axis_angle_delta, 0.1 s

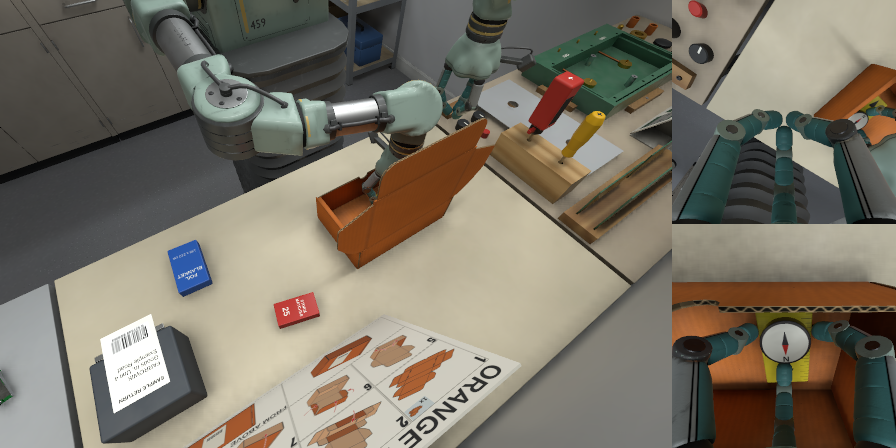R 512 41 24, 1 0 -100, 50 87 0, 53, tips 0 -38 147, 35 20 147, -23 14 145. L 463 221 155, 0 0 -100, 94 -33 0, 6, tips 0 11 147, 9 -5 147, -9 -5 147. Base. Camera 800 -301 578, -46 30 -84, 55 84 1

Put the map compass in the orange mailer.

right position: 0.0 0.0 0.3; rotation: -0.12 0.99 0.02 0.2; gripper: 5.5; thumb: 0.0 0.1 0.0; index: -0.2 -0.1 0.0; middle: -0.6 0.3 0.2
left position: 0.0 0.0 0.0; rotation: 0.98 0.07 -0.19 0.1; gripper: 0.6; thumb: 0.0 0.0 0.0; index: -0.1 0.0 0.0; middle: 0.1 0.0 0.0
base: 0.0 0.0 0.0
